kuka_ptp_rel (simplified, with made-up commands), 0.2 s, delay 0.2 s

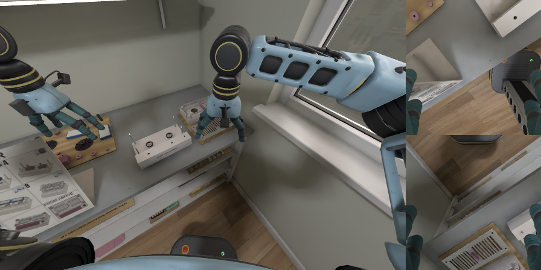R joints 108 22 -87 99 108 -96 -12, 411 -22 275, 0 0 -100, 0 100 0, 112, tips 19 -66 131, 19 66 131, -19 66 131, -19 -66 131. L joints 11 108 7 113 114 -98 114, 366 395 299, 0 0 -100, 0 -100 0, 112, tips 19 66 131, 19 -66 131, -19 -66 131, -19 66 131. Torso joints 703. Base. Head 5 49. Camera 131 7 580, 66 5 -75, 8 -100 0

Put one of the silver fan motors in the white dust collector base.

R: PTP_REL {A1 -0.01, A2 -0.06, A3 -0.01, A4 -0.07, A5 -0.01, A6 -0.01, A7 -0.01}
L: PTP_REL {A1 0.00, A2 -0.03, A3 -0.03, A4 -0.04, A5 -0.03, A6 0.00, A7 -0.05}
SET_base({forward -23.3, left 43.9, turn_left -7.28})
